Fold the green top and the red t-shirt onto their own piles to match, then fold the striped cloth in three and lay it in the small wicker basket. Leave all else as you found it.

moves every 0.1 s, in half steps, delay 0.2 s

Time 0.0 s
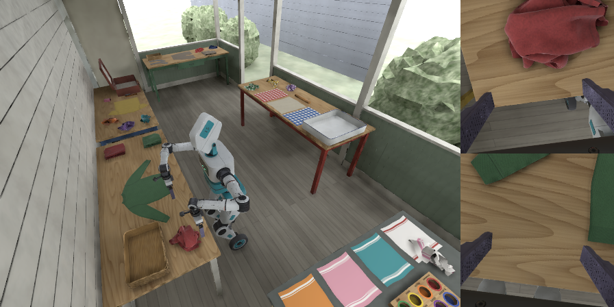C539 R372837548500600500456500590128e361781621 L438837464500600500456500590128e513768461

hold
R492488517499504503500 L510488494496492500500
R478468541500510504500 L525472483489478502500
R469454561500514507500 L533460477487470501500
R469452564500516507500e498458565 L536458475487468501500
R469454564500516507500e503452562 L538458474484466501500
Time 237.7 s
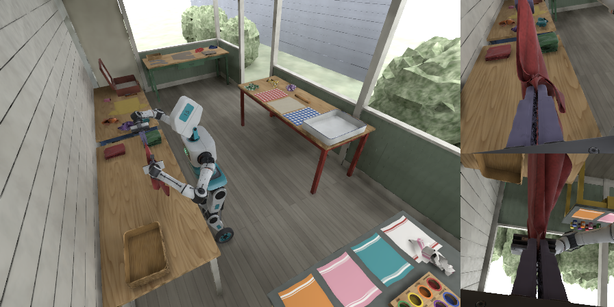C539 R345733569539547421590500544003e336736688 L355755549460542581590500544004e446763476

hold
hold
L500500500500500500510
L500500500500500500506
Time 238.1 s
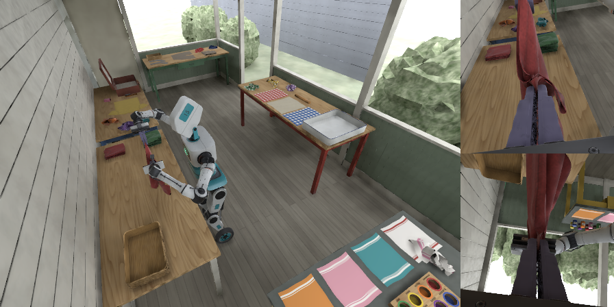C539 R345733569539547421590500544003e336736688 L355755549460542581590500544004e446763476

hold
hold
hold
hold
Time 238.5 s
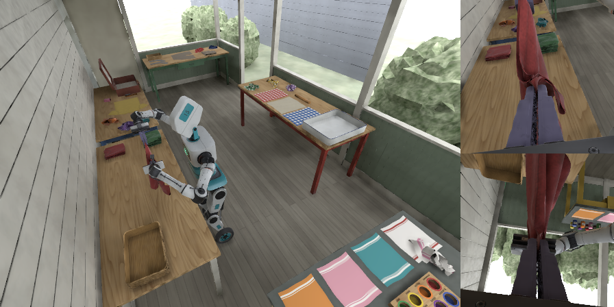C539 R345733569539547421590500544003e336736688 L355755549460542581590500544010e446763476

L500500500500500500511
hold
hold
hold
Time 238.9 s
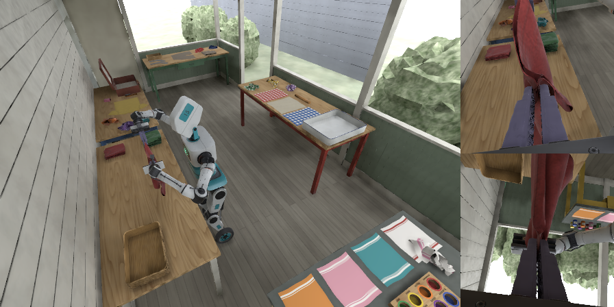C539 R345733570539547421590500544003e336736688 L355756549460542581590500544009e446763476

hold
hold
L500500500500500500510
hold
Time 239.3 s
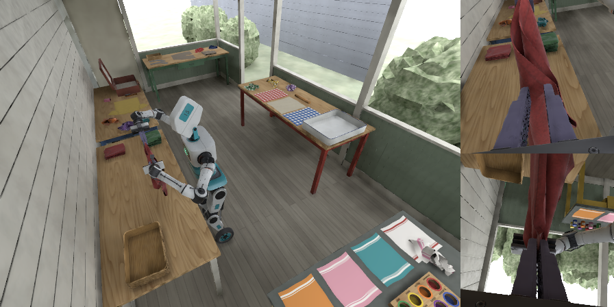C539 R345733570539547421590500544003e336736688 L355756549460542581590500544020e446763476

L500500500500500500510
hold
L502500499500500500503
R500492500 L509502485
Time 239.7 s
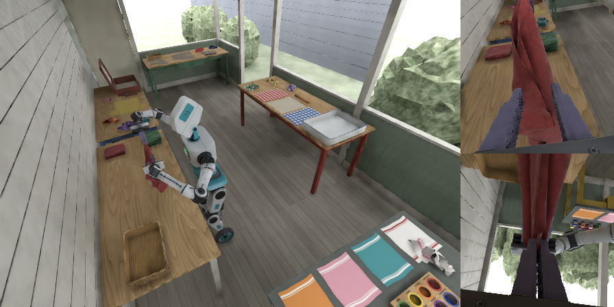C539 R345733570539547421590500544003e336736688 L355756549460542581590500544040e446763476

R500484500 L521508466503500501503
R502478499 L529512452504500502500
R502476499 L530512449504500502504
R500476500 L529510452504500502500
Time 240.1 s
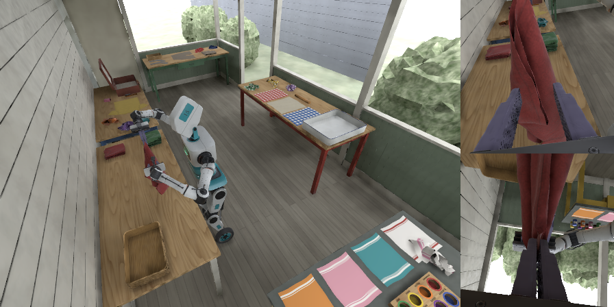C539 R345731570539547421590500544003e336735687 L358757544460541582590500544046e449764475

R500476500 L529512452506500501500e542504503
R500482500 L528526457506500501500e543506502
L524546466507500503500e545512505
L521558473508502505500e544512506
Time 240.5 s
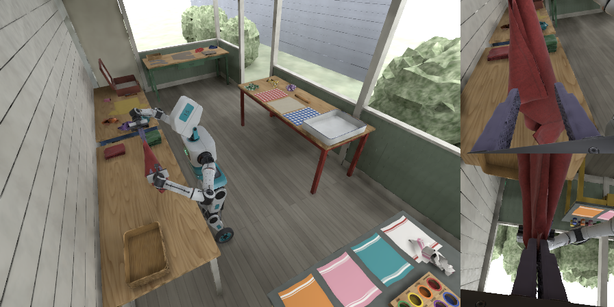C539 R345726570539547421590500544003e337733685 L364759533459537583589500545050e459766475

L520560476508500505500
L519560474507500503500
L521560473507500503500
L521558473509500504500
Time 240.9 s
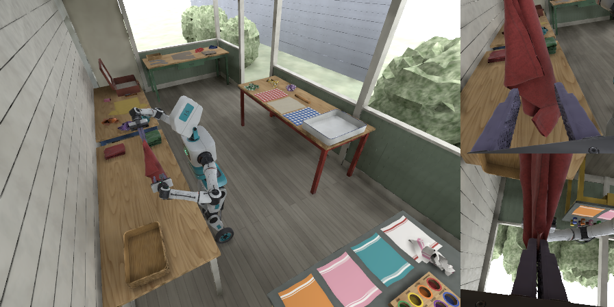C539 R345725570539547421590500544003e337732685 L369772527458531585589500545050e469769476

L519558474509500504500
L519554477507500503500
L516544481504500502500
R500500500e500500500 L515540482504500502500e507516503
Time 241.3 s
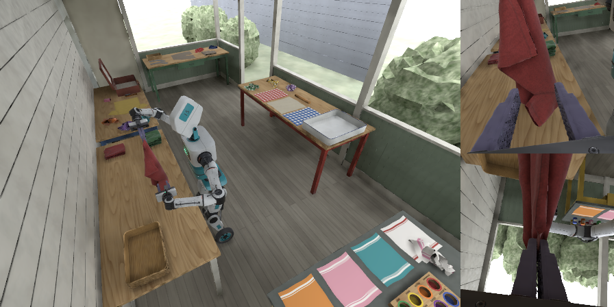C539 R345725570539547421590500544003e337732685 L373784522457524587590500544050e476770478

Re502498499 L510528489e503520505
L504516495503500501500
hold
L500498500
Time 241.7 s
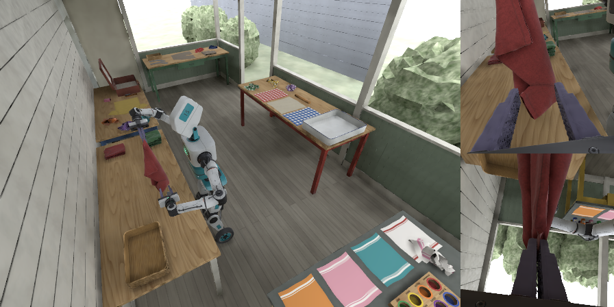C539 R345725569539547421590500544003e337732685 L376792518456521588590500545050e478773479

hold
hold
hold
hold
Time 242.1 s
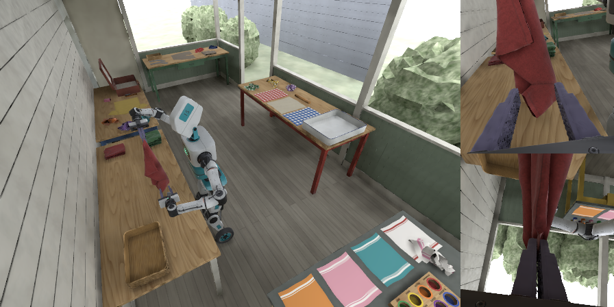C539 R345725569539547421590500544003e337732685 L376792518456521588590500545050e478773479

hold
hold
hold
hold
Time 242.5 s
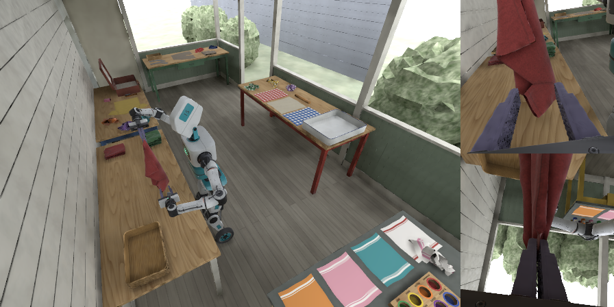C539 R345725569539547421590500544003e337732685 L376792518456521588590500545050e478773479

hold
hold
hold
hold
hold
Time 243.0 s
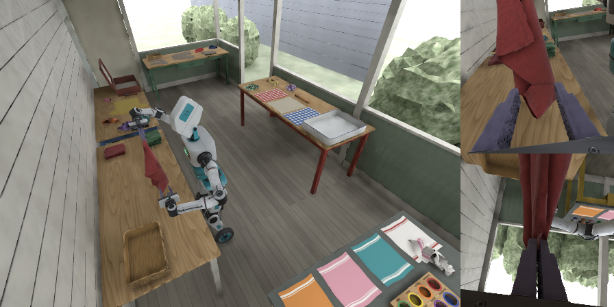C539 R345725569539547421590500544003e337732685 L376792518456521588590500545050e478773479

hold
hold
hold
hold
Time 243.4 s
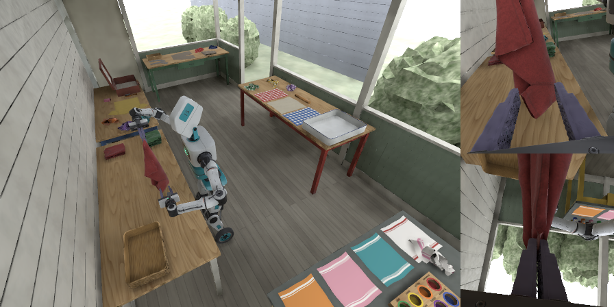C539 R345725569539547421590500544003e337732685 L376792518456521588590500545050e478773479

hold
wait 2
R492500495500506500500 L490498504500494500500
R482500490500514500500 L482494504500488500500
R479498489500516500500 L477492505500484500500
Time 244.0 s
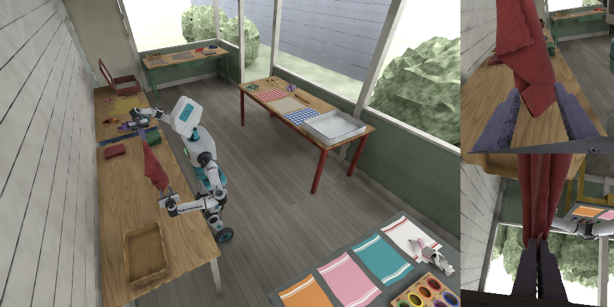C539 R345725569538547420590500544003e337732685 L376791518456521587589500545050e478773479

R480498491500516500500 L478492506500484500500e515494505
R479500489500516500500 L479492504500484500500e515494505
R479500489500516500500 L479492504500484500497e512492504
R479500489500516500500 L479492504500484500500e512488504
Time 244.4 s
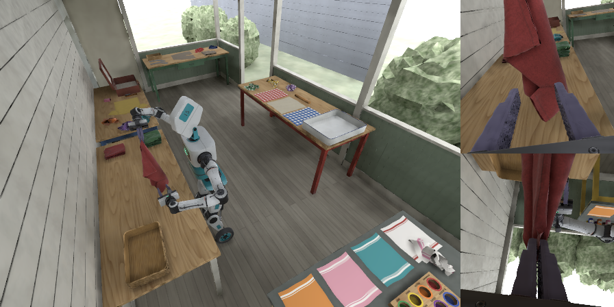C539 R340725567529547417594500533003e338731686 L371790520446521582584500555050e480772480

R480498491498516501500 L479494504500484500497e510488505
R480500491500516500500 L478494506500484500500e509488504
R480500491500516500500 L480492505500484500500e507488503
R479500489500516500500 L480492503500482500500e506484501
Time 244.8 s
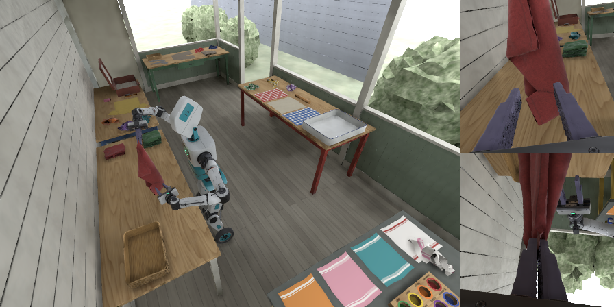C539 R336725565519547414598500521003e340729687 L366788520437521575577500564047e483770480

R479500489500516500500 L480492503501482502500e512552509
R479500489500516500500 L479490504501482502500e512562509
R479500489500516500500 L474492504501478502500
R480500491500518500500 L465486508501474502500
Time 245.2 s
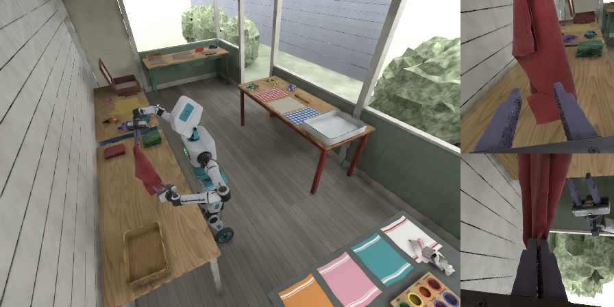C539 R331726563508547412600500510003e341727688 L363787521431522569570500571047e484767481

R480500491500518500500 L456482513504470502500e506522501
R480498491498516501500 L451480516504466502500
R480500491498516501500 L448480518505464504500
R479502492500516500500 L446480519503464505500
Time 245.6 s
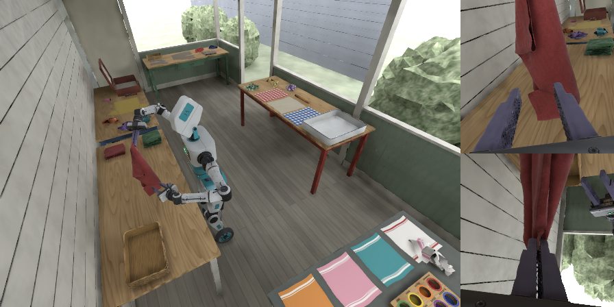C539 R327725560497547412600500497003e343723688 L361786520426523564565500576047e486767482

R480498491500516500500 L450474519503466505500e492508495
R487498494500510500500 L463476516503474505500e492502495
R494500499500504500500 L482484509e494500499
Le497502499
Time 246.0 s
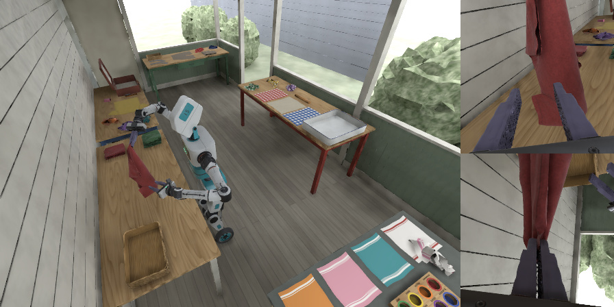C539 R323726558487547413599500485003e346719687 L353783523415521548549500587047e485769481

Le500502500
Le500500500
Le500500500
Le500500500
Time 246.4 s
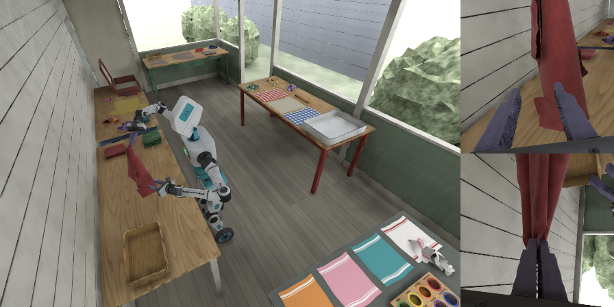C539 R322726558486547413599500485003e346720687 L353783523414521547548500588047e485769481

R500498500 Le500500500
Le502500499
Le500500500
Le502500499
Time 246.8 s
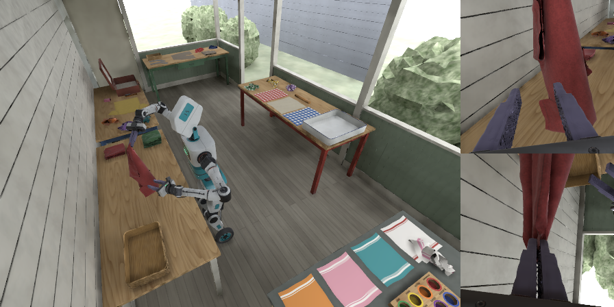C539 R322725559486547413599500485003e346720687 L353783523414521547548500588047e485769481

Le500500500
hold
hold
hold
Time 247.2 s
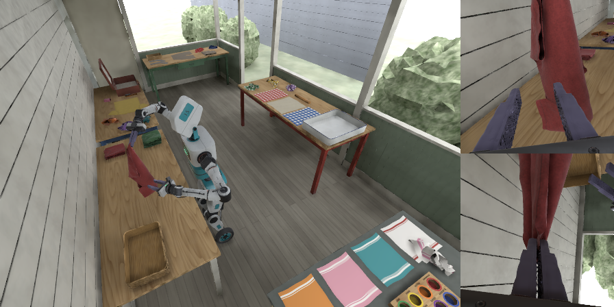C539 R322725559486547413599500485003e346720687 L353783523414521547548500588047e485769481

hold
hold
hold
hold
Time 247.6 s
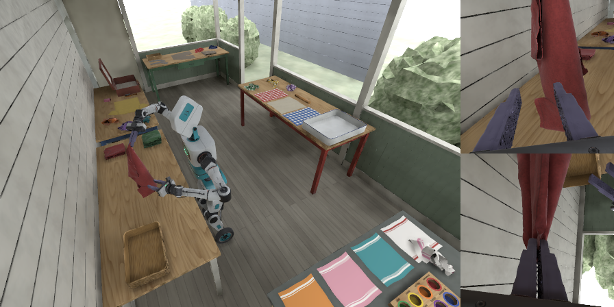C539 R322725559486547413599500485003e346720687 L353783523414521547548500588047e485769481

hold
hold
hold
hold
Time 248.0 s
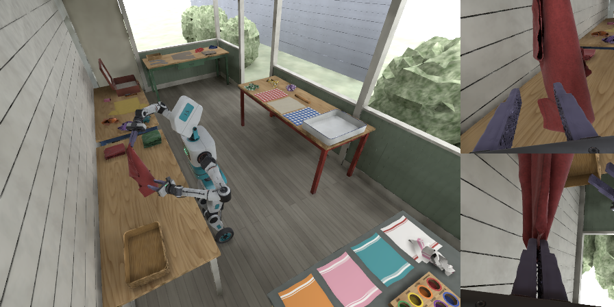C539 R322725559486547413599500485003e346720687 L353783523414521547548500588047e485769481

hold
hold
hold
hold
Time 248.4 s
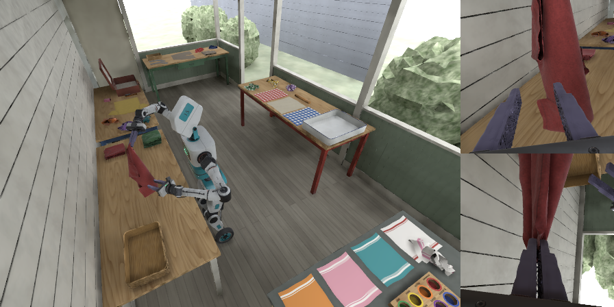C539 R322725559486547413599500485003e346720687 L353783523414521547548500588047e485769481

hold
hold
hold
L478496514500498500496
L456492527500496500494
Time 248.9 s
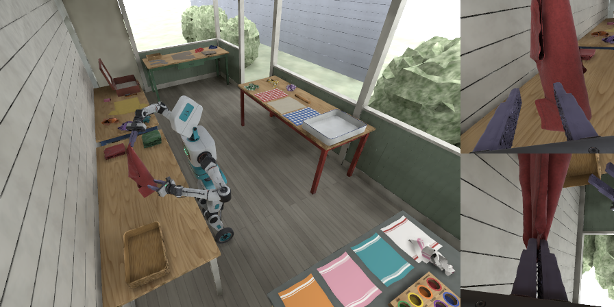C539 R322725559486547413599500485003e346720687 L353783523414521547548500588047e485769481

L445492533499496498500e432448481
L445492533500496500500
L447490532501496502497
L447488532500496500495
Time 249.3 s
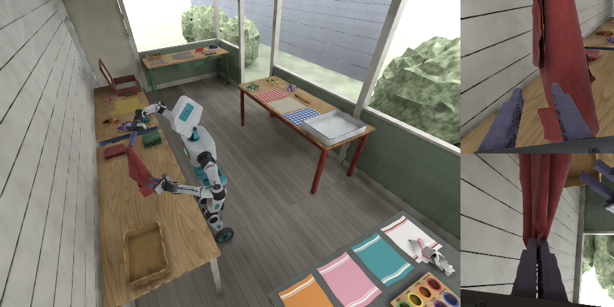C539 R322725559486547413599500485003e346719687 L343782529414521545546500589041e476760478

L447488532500496500500
L451490530
L471496518500498500500
L490498504
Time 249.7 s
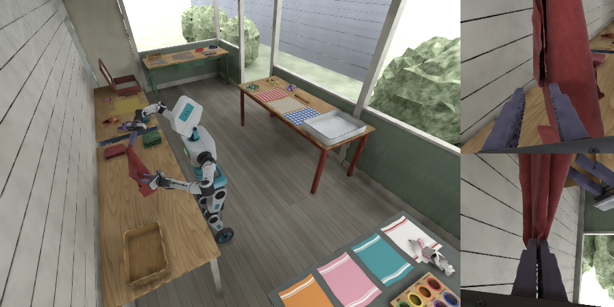C539 R322725559486547413599500485003e346719687 L332779536412521543544500590036e460750477

hold
hold
R500500500
hold
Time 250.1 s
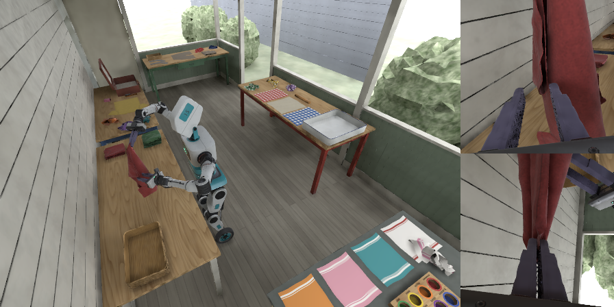C539 R323725558486547413599500485003e346719687 L329779537412521543543500590036e455746478

hold
hold
hold
hold
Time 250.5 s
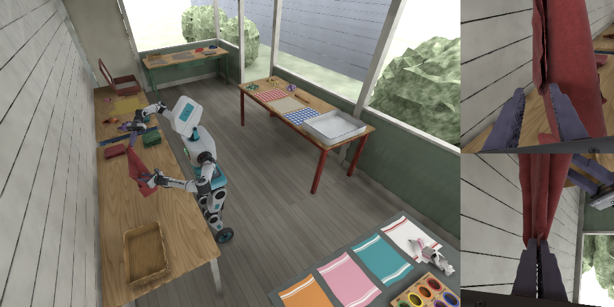C539 R323725558486547413599500485003e346719687 L329779537412521543544500590036e455746478

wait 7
L486504511e477486505
L473508521
L471508522
L478506514
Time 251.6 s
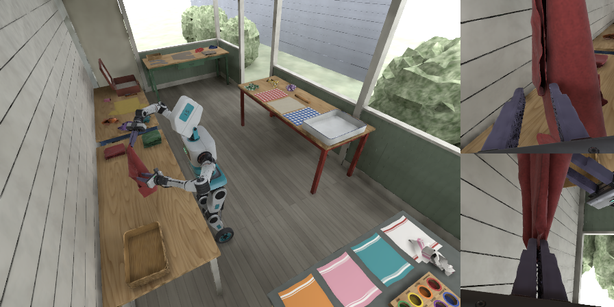C539 R323725558486547413599500485003e346720686 L327779539412521543544500590036e453745478

L481504507
L481504507
L480504510
L480504510
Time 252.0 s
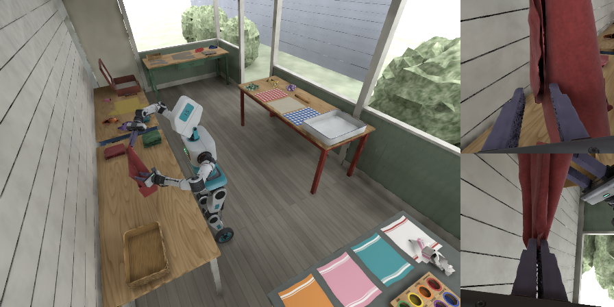C539 R323725558486547413599500485003e346720686 L322781542412521543544500590036e444742480

hold
L497500502
hold
hold
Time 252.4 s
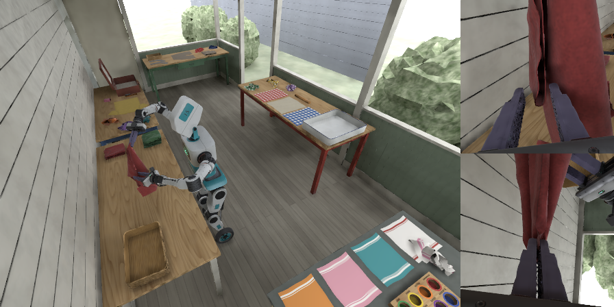C539 R322725559486547413599500485003e346720686 L319781544412521543544499590036e441742481

hold
hold
hold
hold
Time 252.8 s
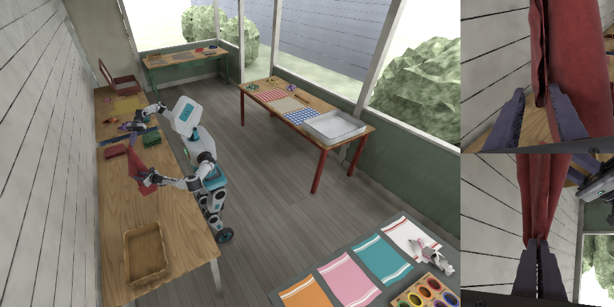C539 R323725558486547413599500485003e346720686 L319781544412521543544500590036e441742481

hold
hold
hold
hold
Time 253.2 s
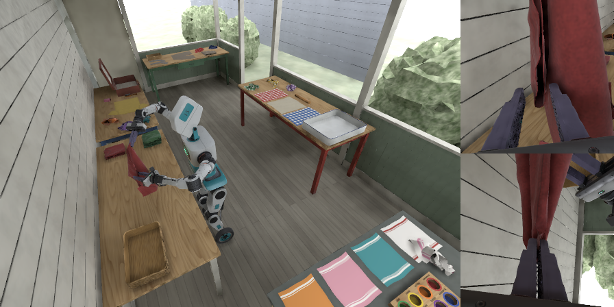C539 R323725558486547413599500485003e346720686 L319781544412521543544500590036e441742481

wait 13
L500500500500500500491
hold
hold
hold
L500500500500500500491
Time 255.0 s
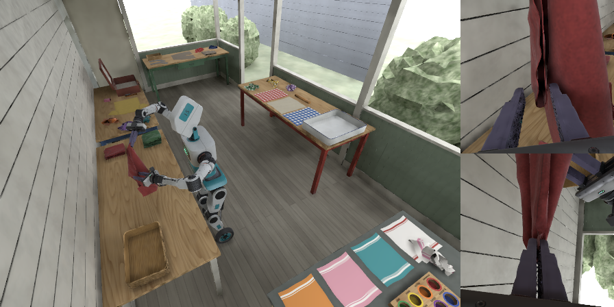C539 R323725558486547413599500485003e346720686 L319781544412521543544500590029e441742481

hold
L500500500500500500491
hold
hold
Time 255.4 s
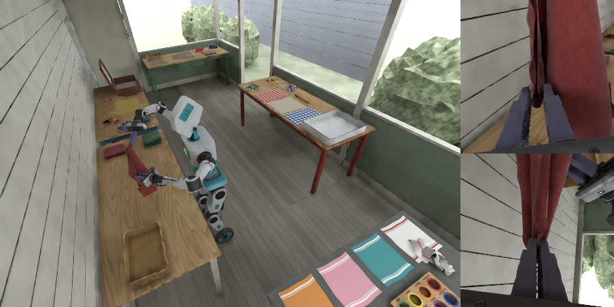C539 R323725558486547413599500485003e346720686 L319781544412521543544500590010e441742481

hold
L500500500500500500495
hold
hold
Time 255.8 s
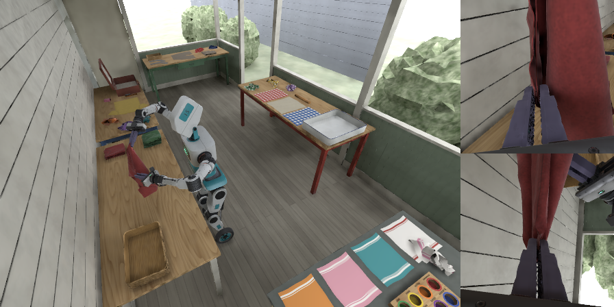C539 R323725558486547413599500485003e346720686 L319781544412521543544500590003e441742481

hold
hold
L500500500500500500490
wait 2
R495504510500488500500 L510482489499512498500
R488508519502478499500 L519466474496524493500
R483514522504474500500 L523462460493526493500e537580477
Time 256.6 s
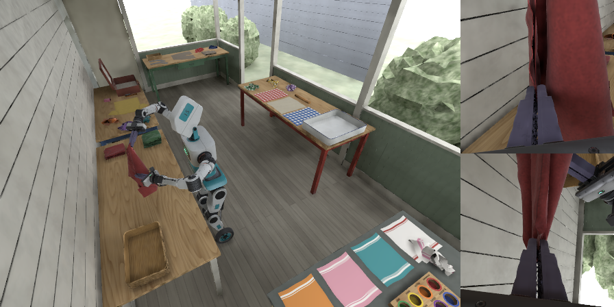C539 R323725558486547413599500485003e346720686 L319781544412521543544500590003e441742481

R483512522503474501500 L525462461493526493500e519554488
R484512524503474501500 L527460467496528493500e506536494
R484512524503474501500 L524458471496530493500e487522498
R483518522504476500500 L520456476493528493500e475508501
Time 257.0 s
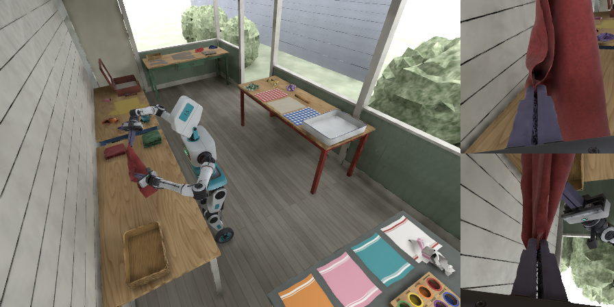C539 R320727563502549413600500503003e340727686 L324774537422527556559501581003e448756476

R480526524504478500500 L520456483489524490500
R479528527506480501500 L518454487487524490500
R477528528506480501500 L518452487487524490500
R476526526506480501500 L517454485489524490500
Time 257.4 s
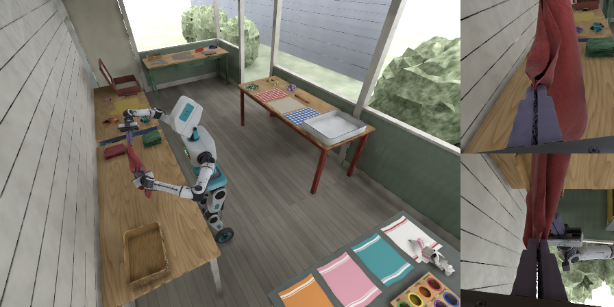C539 R316731568518551416598500521003e336732683 L328764531437535569574500567003e444758476

R478526525503482501500 L516456483489522490500e449476517
R482528520504484502500 L512458488488518491500
R485530518506486501500 L507462493485514491500
R488528515506488501500 L504460495485512491500
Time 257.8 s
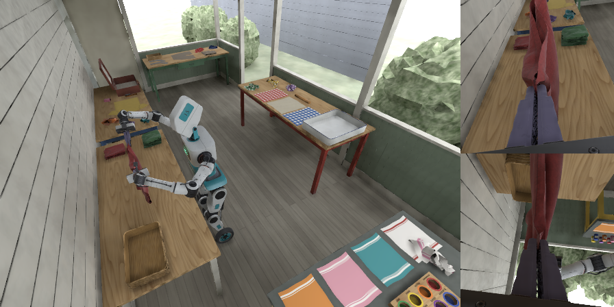C539 R311737574529554421594500535003e333736679 L332754527452545575584500554003e434751480

R488526512504490502500 L503462493486510492500
R493516507 L501478497
L500492500497502499500
hold
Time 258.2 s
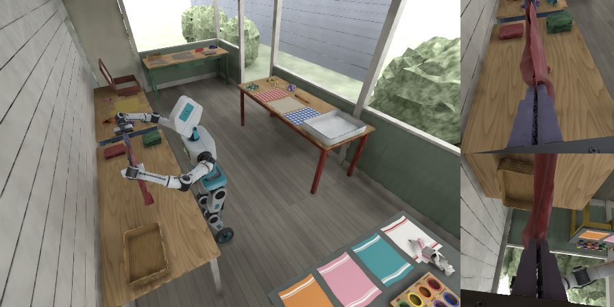C539 R308744578536557426590500544003e331738675 L333744526463557573589500545003e423742486

hold
hold
hold
hold
